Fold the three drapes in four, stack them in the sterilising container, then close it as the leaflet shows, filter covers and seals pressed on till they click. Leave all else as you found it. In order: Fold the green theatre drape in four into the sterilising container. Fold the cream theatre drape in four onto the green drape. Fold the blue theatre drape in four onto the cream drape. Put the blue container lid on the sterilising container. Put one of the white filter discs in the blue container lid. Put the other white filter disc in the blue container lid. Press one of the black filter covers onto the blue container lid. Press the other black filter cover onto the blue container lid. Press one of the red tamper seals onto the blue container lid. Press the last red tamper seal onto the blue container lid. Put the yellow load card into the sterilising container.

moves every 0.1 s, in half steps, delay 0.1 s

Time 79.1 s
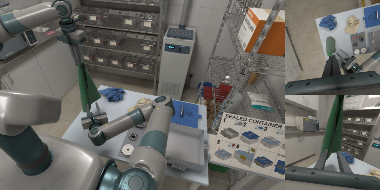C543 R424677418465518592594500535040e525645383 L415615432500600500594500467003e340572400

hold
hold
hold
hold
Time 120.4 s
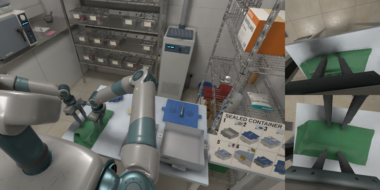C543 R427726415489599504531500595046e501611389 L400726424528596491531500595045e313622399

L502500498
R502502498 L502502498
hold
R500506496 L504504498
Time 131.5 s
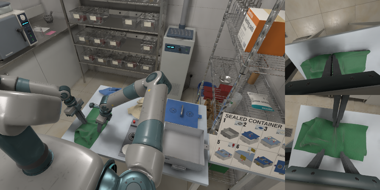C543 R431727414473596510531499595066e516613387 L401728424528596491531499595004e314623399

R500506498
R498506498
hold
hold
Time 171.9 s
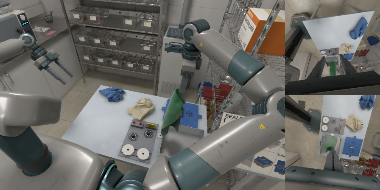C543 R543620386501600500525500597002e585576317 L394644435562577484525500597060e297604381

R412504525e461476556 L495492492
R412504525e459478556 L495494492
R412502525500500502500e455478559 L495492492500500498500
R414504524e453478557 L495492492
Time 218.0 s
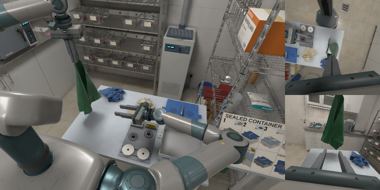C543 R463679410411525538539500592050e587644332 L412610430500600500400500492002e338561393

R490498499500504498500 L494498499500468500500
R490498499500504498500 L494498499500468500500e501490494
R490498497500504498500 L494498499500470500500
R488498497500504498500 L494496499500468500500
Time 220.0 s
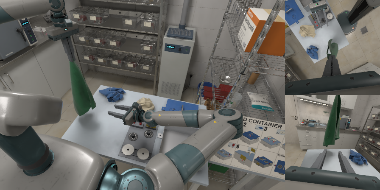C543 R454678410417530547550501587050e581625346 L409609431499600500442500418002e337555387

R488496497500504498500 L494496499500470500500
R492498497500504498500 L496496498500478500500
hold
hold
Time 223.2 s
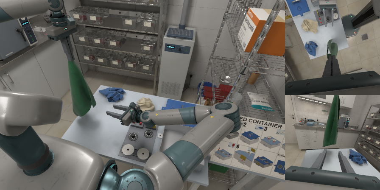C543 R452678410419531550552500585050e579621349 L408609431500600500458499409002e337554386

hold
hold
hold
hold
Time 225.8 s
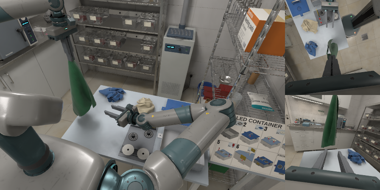C543 R449678410424529557560500580045e574619355 L408609431499600500458499409002e337554386

R458502500506540503500
R460502500506540503500e403550578
R460502498506542503500e389564577 L502498496
R458500498504542504500
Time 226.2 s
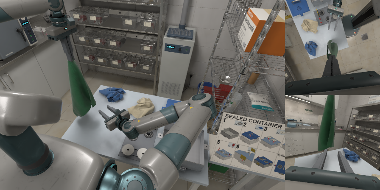C543 R442679411435526572574499567045e560625367 L407609431500600500458499409002e337554386

R458500498504542504500
R458500498506540503500
R460500498506538503500
R465502507504528502500
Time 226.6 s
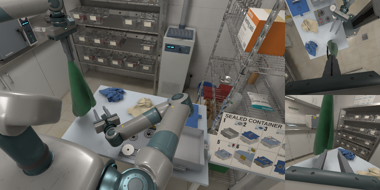C543 R435679411455523586588500547045e541636378 L407609431500600500458499409002e337554386

R468504521502518502500
R469506533
R471508537
R475506535
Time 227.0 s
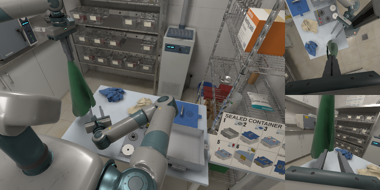C543 R429680414466521591594500535045e528644382 L407609431500600500458500409002e337554386

R483504532
R489504527
R491504527
R490504525
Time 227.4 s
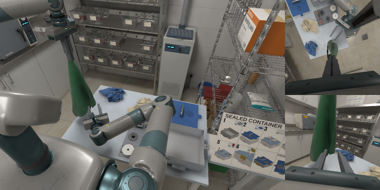C543 R425681420466521592594500535045e525644383 L407609431500600500458499409002e337554386

R490504525
R490504525
R490504525
hold
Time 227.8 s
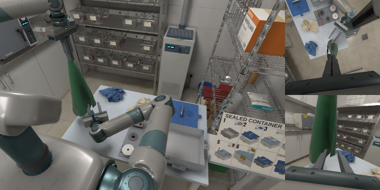C543 R423682424466521592594500535045e524643383 L407609431500600500458499409002e337554386

hold
hold
R502498498
hold
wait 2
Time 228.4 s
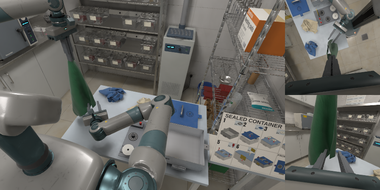C543 R422683427466521592594500535045e524643383 L407609431500600500458499409002e337554386

R502498498
R504498498
hold
hold
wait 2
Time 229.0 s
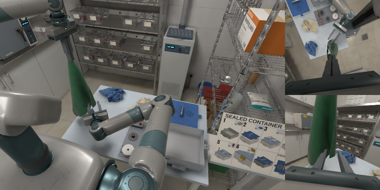C543 R423683427466521592594500535045e524643383 L407609431500600500458499409002e337554386

hold
hold
hold
hold
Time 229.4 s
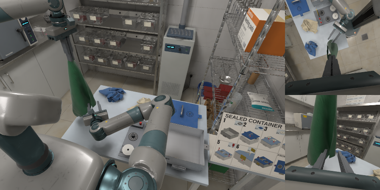C543 R423683427466521592594500535045e524643383 L407609431500600500458499409002e337554386

hold
hold
R502498498500500500493
hold
R502498498500500500493
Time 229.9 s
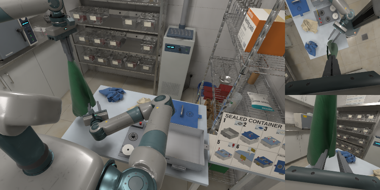C543 R423683427466521592594500535038e524643383 L407609431500600500458499409002e337554386

Re500492502
R502498496500500500493
hold
R502498496500500500493
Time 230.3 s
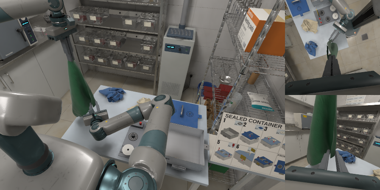C543 R423683427466521592594500535024e524643383 L407609431500600500458499409002e337554386

hold
R502498498500500500493
hold
R502498498502500500497
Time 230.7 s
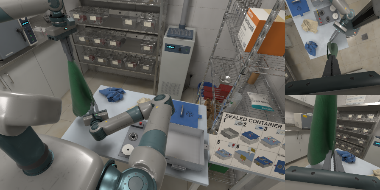C543 R423683427466521592594500535009e524642384 L407609431500600500458500409002e337554386

hold
R502498496500500500497
hold
hold
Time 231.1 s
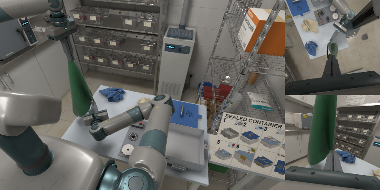C543 R423683427466521592594499535002e524642384 L407609431500600500458499409002e337554386

R502498498500500500504
hold
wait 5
R504494478492504499500 L514498501502508500500e513496507
R510490459483508496500 L526500503502516500500e523498512
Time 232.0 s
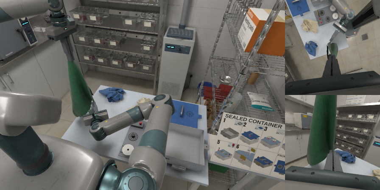C543 R423683427466521592594500535002e524642384 L407609431500600500458499409002e337554386

R512486441475510492500 L537502506502524500500e532500519
R516484434471512491500 L541502508500526500500e534506523
R517484432471512491500 L541502508500528498500e536506523
R517484432471512491500 L539502510500528498500
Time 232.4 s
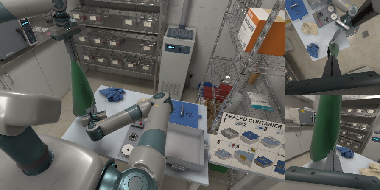C543 R424681420471532590595500531002e522640385 L412609433500600500448500414002e341554387

R516484432471512491500 L539504508502528498500
R516482434469514491500 L541504508502528500500
R516480436469514493500 L541506508502528500500
R514478438469512493500e469464509 L541508508500528500500
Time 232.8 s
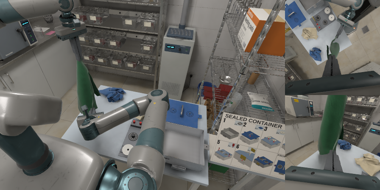C543 R427679409478548585597500524002e518637386 L418610435501600500436501423002e345555390

R516478438469512493500e471442511 L541508508500528500500
R514478438469512493500e469424511 L541510508500528500500
R514476440469512495500e475418508 L539510508500528500500
R515472444469514495500e484412504 L539514508500528500500
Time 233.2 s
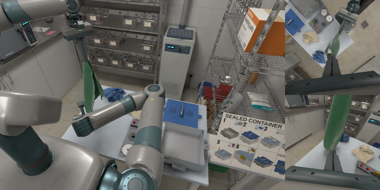C543 R429676400486562577598500518002e512629388 L424612437500600500425500434002e351556394

R515468446468514497500e490408499 L541514508500528500500
R515468448468514497500e498406496 L541514508502528500500
R513468448468512497500e501410492 L541514508502528500500
R513468448468512497500e503408488 L541514508502528500500
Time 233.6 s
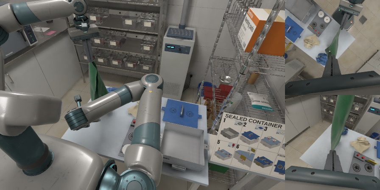C543 R431672392492575566599501511002e509615388 L430614438500600500416500447002e357558397

R513466452468512497500e510408483 L541518508500528500500
R514462456468512499500e520408478 L541520508500528500500
R514462460468512499500e526414475 L541522510500528500500
R514460462468512501500e528436477 L541522510500528500500
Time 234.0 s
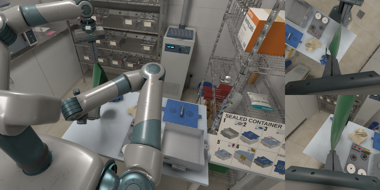C543 R433667384498585552600500504002e510600386 L436617440500600500408500460002e362560400

R512460463468512501500 L541522508502528500500
R513458465468512501500 L539522508502528500500
R513458469468514501500 L539524508502528500500
R516458474468514501500 L539526508500528500500
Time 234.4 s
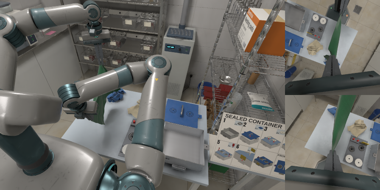C543 R435660379500593537600500498002e513591383 L443621442500600500403500475002e367563403

R516458478468512503500 L539528508500528500500
R516458480468512503500 L541530508500528500500
R516456480470512503500 L541530508500528500500
R516456482470512503500 L541530508500528500500
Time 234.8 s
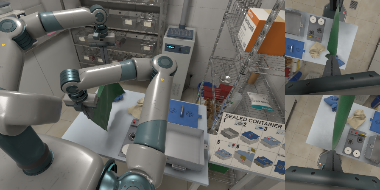C543 R437655376501598522600500491002e518590382 L448625444500600500401500488002e373566406

R517456488476512502500 L539530508502528500500
R518458494484512502500 L539534508502528498500
R518458498490512501500 L539534510502528498500e540526514
R518458500492512501500 L539536510500526500500e543526512
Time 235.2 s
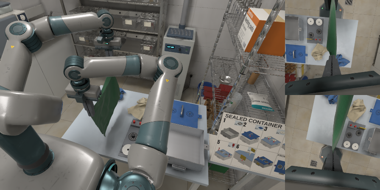C543 R440647374501600506599500484002e522589381 L455631446500600500400500505002e379571408

R518458502492512501500 L539534510502526500500
R518460502494512501500 L537534508502526500500
R512470501496510502500 L527526505502520500500
hold
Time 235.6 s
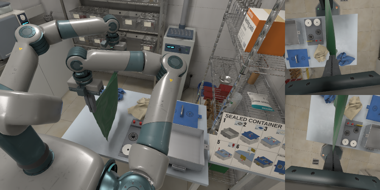C543 R443641375501600501597500478002e525587379 L461637448500600500402500520002e384574410

R502492498
hold
hold
hold
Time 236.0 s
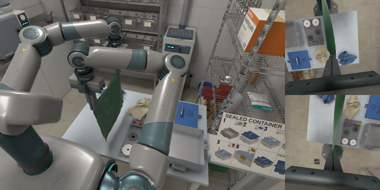C543 R444639375500600501597500475002e527586378 L463639448500600500403500525002e386576410

hold
hold
hold
hold
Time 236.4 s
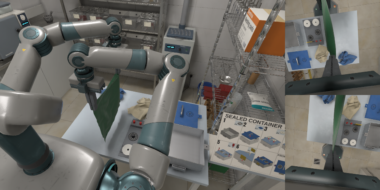C543 R444639375500600501597500475002e527586378 L463639448500600500403500525002e386576410

hold
hold
hold
hold
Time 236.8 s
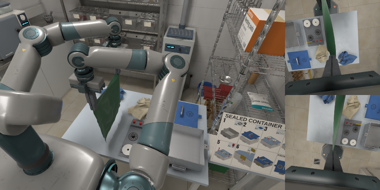C543 R444639375500600501597500475002e527586378 L463639448501600500403500525002e386576410

hold
hold
hold
hold
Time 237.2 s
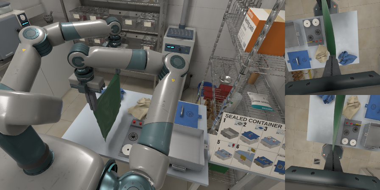C543 R444639375500600501597500475002e527586378 L463639448500600500403500525002e386576410

hold
hold
hold
hold
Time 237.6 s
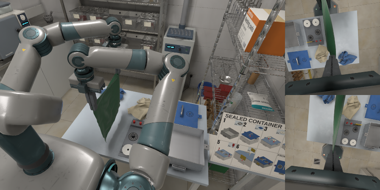C543 R444639375500600501597500475002e527586378 L463639448501600500403500525002e386576410

hold
hold
hold
hold
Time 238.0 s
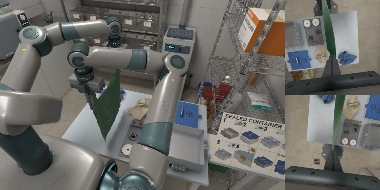C543 R444639375500600501597500475002e527586378 L463639448500600500403500525002e386576410

hold
hold
R496514496500500502500 L498512498500500504500
R494528499501500506500 L494526499503500506500
R490542499501500508500 L490540501503500510500
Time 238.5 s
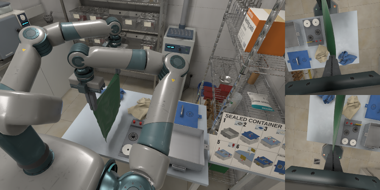C543 R444639375500600501597501475002e527586378 L463639448500600500403500525002e386576410

R490546499501500510500 L488544501503500510500
R490546499501500510500 L488544501503502510500
R488546499501500510500 L488544501503502510500
R482542502503500510500 L482540502503500510500
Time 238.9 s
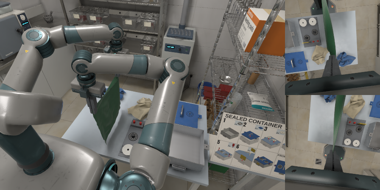C543 R442645376496600501597504475002e528592380 L461645449496600501403496524002e387578412

R472538503503500510500 L474538505503500510500e507514505
R466536505503500512500 L467536507505500512500
R462536506503500512500 L463534508505500510500
R462536506503500512500 L463534508505500510500
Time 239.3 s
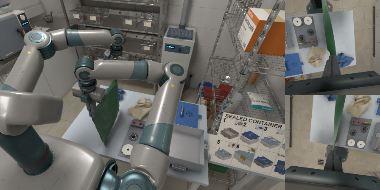C543 R439653377490599503596511475002e528598381 L458653450489599502404489525002e387580412

R462534506503500510500 L463534508503500510500
R459530508503500510500 L459530508503500512500
R453526509503500512500 L453526511503500512500
R449524511503500512500e481530512 L449522511503500512500
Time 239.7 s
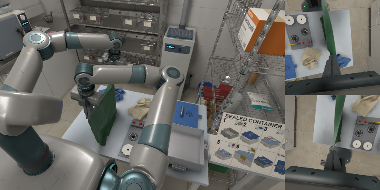C543 R433659378484599504596516476002e526603383 L452658451484599504404484524002e385582413

R447522511503500512500e477524510 L447522511503500512500
R445522511503500512500 L447522511503500512500
R445522509503500512500 L445522511503502512500
R445520511503500512500 L447520511503502510500e484506504
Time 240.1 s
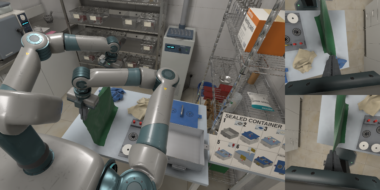C543 R424663380479598506595522476002e522607385 L443662453478597505406477524002e382583414

R447520511503500512500 L447520511503500510500
R449522511503500512500 L451522511505500510500
R453524509503500510500 L455524510505500510500
R455526508503500510500 L457526508503500510500
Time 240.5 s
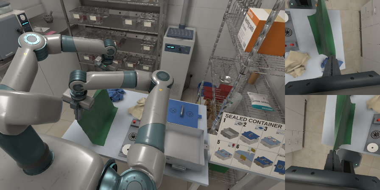C543 R416666382473596507593528476002e517611387 L435666456473596507407472524002e378584414

R457526508503500510500 L457526510503500510500
R457526508501500510500 L457526510503500510500
R457526508501500510500 L459524508503500510500
R457526508503500510500 L459524508503500510500
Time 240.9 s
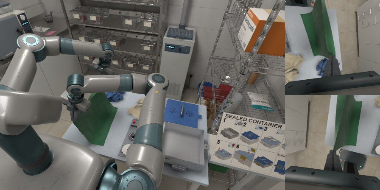C543 R409671384468594508592533477002e513616388 L428671457468594508409467523002e375586415

R459526508503500510500 L459524508503500508500e494512505
R459526508503500510500 L459526510503500508500
R459526508503500510500 L459526510503500508500
R459528508503500510500 L459528508503502510500
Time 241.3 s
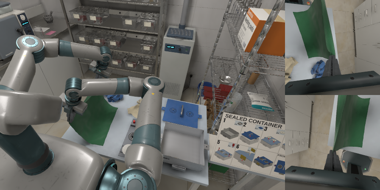C543 R402675386464593509590538477002e510621389 L421675459463593509410462523002e373587415

R459528508503500510500 L461530508503502510500
R460530506503500508500 L461530508
R460532506503500508500 L463530508503500508500
R463532508503500508500 L463530508503500508500
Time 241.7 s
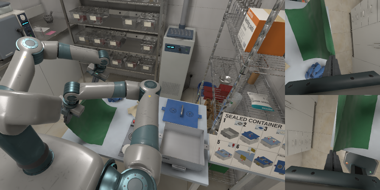C543 R395680388459591510588542478002e506627389 L414680461459591510412458523002e371589416

R461532508501500508500 L461532508503500508500e491532509
R461532508501500508500 L461532508503500508500e483542510
R463532508503500508500 L461532508503500508500e483542510
R463532508503500508500 L461532508503500508500
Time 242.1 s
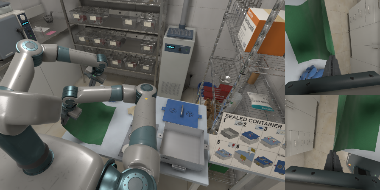C543 R389685389456589511587545478002e502632389 L409685462456589511414455522002e368593417

R462530506503500508500 L463530508503500508500
R474522503 L474520505
hold
R496502498
